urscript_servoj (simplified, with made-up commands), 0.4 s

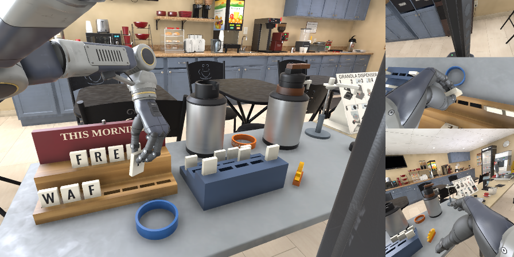R joints 29 -22 46 125 87 -87 -16, 299 -304 1049, 52 62 -58, 85 -45 28, 96, tips 15 -12 123, 21 106 124, 4 106 125, -13 107 122, -28 104 102. L joints 72 58 -97 91 79 -100 -87, 320 309 894, -13 34 -93, 45 86 25, 8, tips 15 -35 124, 23 -58 126, 6 -58 125, -10 -42 56, -22 -41 51. Torso joints 666. Base. Camera -141 107 1173, 91 14 -39, 16 -99 2
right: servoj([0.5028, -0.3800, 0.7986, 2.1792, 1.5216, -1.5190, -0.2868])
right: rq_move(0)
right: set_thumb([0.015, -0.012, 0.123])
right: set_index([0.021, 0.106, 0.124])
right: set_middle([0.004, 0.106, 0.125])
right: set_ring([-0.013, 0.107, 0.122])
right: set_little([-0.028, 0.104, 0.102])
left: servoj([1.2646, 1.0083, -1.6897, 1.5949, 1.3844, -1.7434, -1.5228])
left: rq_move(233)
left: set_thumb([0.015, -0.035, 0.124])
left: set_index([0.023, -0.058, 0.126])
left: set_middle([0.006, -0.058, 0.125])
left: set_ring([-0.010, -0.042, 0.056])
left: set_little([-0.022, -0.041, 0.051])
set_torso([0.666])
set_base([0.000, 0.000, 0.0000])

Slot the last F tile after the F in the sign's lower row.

right: servoj([0.5025, -0.3799, 0.7978, 2.1787, 1.5206, -1.5181, -0.2871])
left: servoj([1.2821, 1.0671, -1.8576, 1.5506, 1.2700, -1.7457, -2.0031])
left: rq_move(255)
left: set_thumb([0.016, -0.045, 0.121])
left: set_index([0.022, -0.051, 0.124])
left: set_middle([0.006, -0.053, 0.123])
left: set_little([-0.021, -0.041, 0.051])
